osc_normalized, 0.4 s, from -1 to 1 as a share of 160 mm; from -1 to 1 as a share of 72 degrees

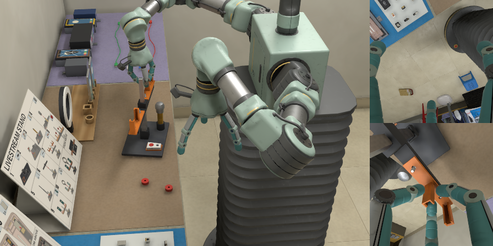R 466 -254 1005, -11 -6 -99, 22 -97 3, 22, tips 0 -20 145, 15 8 144, -17 10 145. L 303 349 1189, 0 0 -100, 0 -100 0, 142, tips 0 82 147, 71 -41 147, -71 -41 147. Base. Camera 433 1345 1959, -6 -81 -59, -100 8 -1

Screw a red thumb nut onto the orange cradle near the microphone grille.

[0.000, 0.000, 0.000, 0.000, 0.000, 0.000, 0.50, 0.000, 0.000, 0.000, 0.010, 0.008, 0.005, 0.000, 0.000, 0.000, 0.000, 0.000, 0.000, 0.000, 0.000, 0.000, -1.00, 0.000, 0.000, 0.000, 0.000, 0.000, 0.000, 0.000, 0.000, 0.000, 0.000, 0.000, 0.000]
